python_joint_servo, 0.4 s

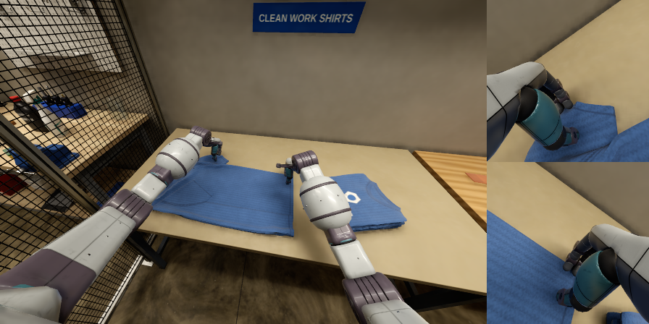R joints 49 14 -25 88 10 -76 24, 819 -120 21, 0 1 -100, 100 0 0, 36, tips 21 30 153, 30 86 154, 6 86 154. L joints 65 28 -34 63 33 -59 16, 930 319 22, 0 -1 -100, -100 -1 0, 38, tips 21 -29 153, 30 -87 155, 6 -88 155. Torso joints 505. Base. Head 10 42. Camera 180 15 681, 73 13 -67, 17 -98 0
right.servo_j([0.862, 0.238, -0.431, 1.537, 0.174, -1.323, 0.426])
right.gripper.move(0.036)
right.move_thumb(0.021, 0.030, 0.153)
right.move_index(0.030, 0.086, 0.154)
right.move_middle(0.006, 0.086, 0.154)
left.servo_j([1.135, 0.485, -0.586, 1.100, 0.575, -1.031, 0.275])
left.gripper.move(0.038)
left.move_thumb(0.021, -0.029, 0.153)
left.move_index(0.030, -0.087, 0.155)
left.move_middle(0.006, -0.088, 0.155)
torso.move(0.505)
base.move(0.000, 0.000, 0.000)
head.move(0.176, 0.733)

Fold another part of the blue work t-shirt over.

right.servo_j([0.864, 0.236, -0.431, 1.527, 0.173, -1.316, 0.425])
right.move_thumb(0.022, 0.030, 0.153)
right.move_index(0.030, 0.086, 0.155)
right.move_middle(0.006, 0.086, 0.155)
left.servo_j([1.136, 0.481, -0.586, 1.089, 0.574, -1.026, 0.272])
left.move_thumb(0.022, -0.029, 0.153)
left.move_index(0.031, -0.087, 0.154)
